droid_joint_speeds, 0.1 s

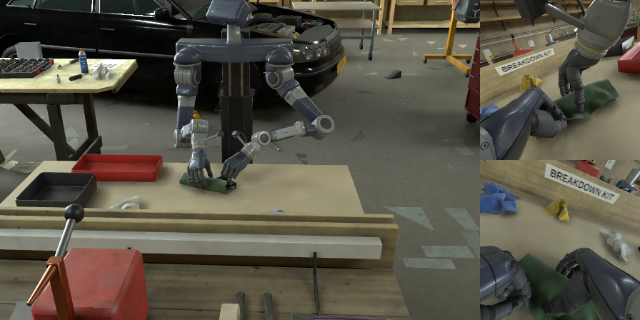R joints 19 13 -40 107 -3 -78 44, 490 -85 842, 8 28 -96, 96 -27 0, 58, tips 13 -2 124, 22 72 126, 4 72 126, -13 70 122, -27 76 110. L joints 53 47 -108 104 17 -30 55, 454 -24 841, 13 -47 -87, -85 40 -34, 0, tips 14 -40 125, 17 -52 126, 6 -45 63, -10 -43 56, -22 -42 51. Torso joints 560. Base. Camera 2179 155 1744, -90 -6 -43, -6 100 -1

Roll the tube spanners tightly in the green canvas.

[0.00, 0.00, 0.00, 0.01, 0.00, 0.00, 0.00, 0.55, 0.000, 0.000, 0.000, 0.000, 0.000, 0.000, 0.000, 0.000, 0.000, 0.000, 0.000, 0.000, 0.000, 0.000, 0.000, 0.03, -0.02, -0.03, 0.01, -0.02, 0.01, 0.00, 1.00, 0.000, 0.000, 0.000, 0.000, 0.000, 0.000, 0.000, 0.000, 0.000, 0.000, 0.000, 0.000, 0.000, 0.000, 0.000, -0.001, 0.000, 0.000, 0.00]
